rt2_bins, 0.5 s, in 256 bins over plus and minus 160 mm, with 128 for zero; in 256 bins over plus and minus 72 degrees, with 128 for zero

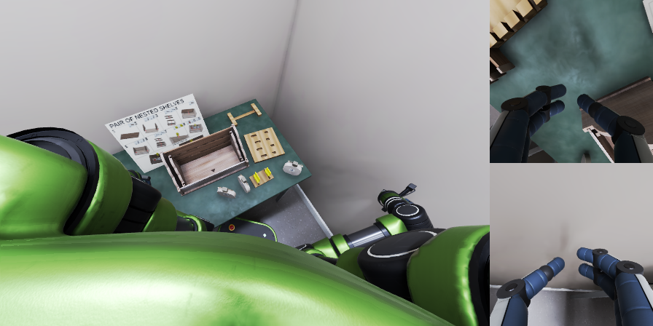R 369 -573 191, 34 -72 -61, -66 -64 39, 16, tips 0 -17 145, 12 16 146, -12 16 146. L 191 490 132, -3 -7 -100, 100 2 -3, 14, tips 0 16 145, 12 -15 147, -12 -16 147. Base. Camera 91 13 861, 41 9 -91, 21 -98 0

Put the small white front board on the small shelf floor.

0 128 128 128 128 128 128 223 128 128 128 128 128 128 128 128 128 92 156 116 133 129 143 226 128 128 128 128 128 128 128 128 128 128 128 128
